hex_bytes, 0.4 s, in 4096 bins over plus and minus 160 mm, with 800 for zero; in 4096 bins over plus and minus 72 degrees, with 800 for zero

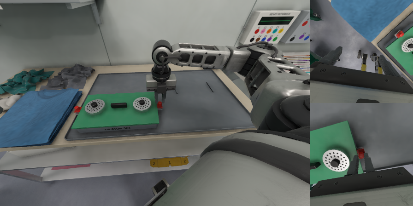R 23 345 352, 0 100 0, 100 0 7, 18. L -463 215 152, 0 100 0, 83 0 56, 110. Base. Head -34 46. Camera 431, 0 72 70, 100 0 0

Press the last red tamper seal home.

8007FF819800800800FFF800800800800800800000800800800800800
